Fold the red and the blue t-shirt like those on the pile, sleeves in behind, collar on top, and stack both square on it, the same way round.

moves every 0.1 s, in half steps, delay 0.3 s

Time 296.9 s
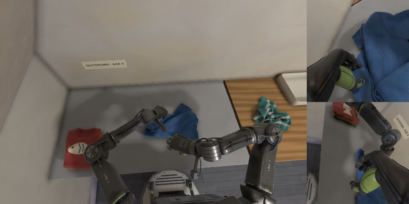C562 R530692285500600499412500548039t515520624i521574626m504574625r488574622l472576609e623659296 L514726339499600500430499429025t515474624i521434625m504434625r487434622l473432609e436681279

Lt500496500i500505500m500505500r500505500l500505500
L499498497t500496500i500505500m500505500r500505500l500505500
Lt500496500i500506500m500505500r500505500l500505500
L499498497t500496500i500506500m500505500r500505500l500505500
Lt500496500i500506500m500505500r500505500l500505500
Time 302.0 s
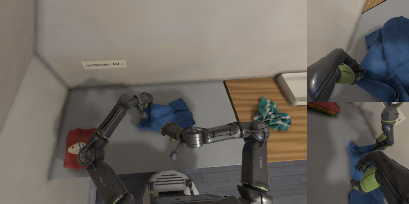C562 R521699306500600500427500569031t515524624i521570625m504570626r488570622l472573609e614662299 L494709354506600505424508436000t515462625i522450626m507451626r487453622l473451609e432677276

R489516526500510500500 L483504510501502498500
R493510517502506501500 L491502507
R497504507 L497500503
hold
R503498499
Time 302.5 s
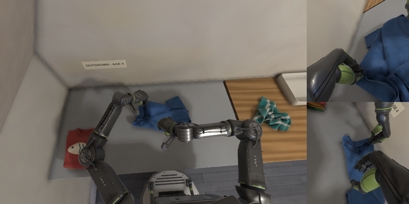C562 R516705315501600500436500577031t515524624i521570626m504570626r488570622l472573609e608664301 L487711358508599506422510438000t515462625i522450626m507451626r487453622l473451609e432679276

hold
hold
R504496495501500503500 L503490499503500499500
R508494492 L503480499503498499500
R511492489503500503500 L503468499503496497500e496484498
R514490486505500504500 L504460500503496497500
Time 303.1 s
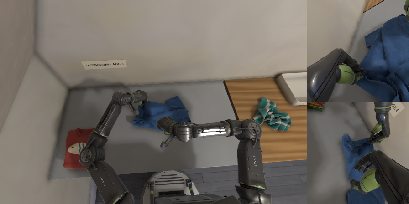C562 R516706316500600501436500577031t515524624i521570626m504570626r488570622l472573609e608665301 L487711359508599506422510438000t515462625i522450626m507451626r487453622l473451609e432680276

R516490483507498505500 L506452500504494495500
R518490482508498508500 L508444501505494493500
R521488481508498508500 L508436501507492494500
R524486480508498508500 L509430499507492494500
R523486481510498508500 L512424498508492492500
